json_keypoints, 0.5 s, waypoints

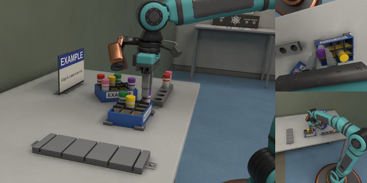R 520 89 76, 0 0 -100, 18 98 0, 26. Camera 492 958 342, 6 -95 -29, -100 -8 6
{"arm": {"points": [520.2, 89.6, 195.9, 515.6, 67.1, 76.0, 524.0, 111.9, 75.9]}}

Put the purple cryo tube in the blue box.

{"arm": {"points": [519.9, 89.9, 190.8, 514.2, 61.1, 70.8, 525.0, 118.7, 70.8]}}
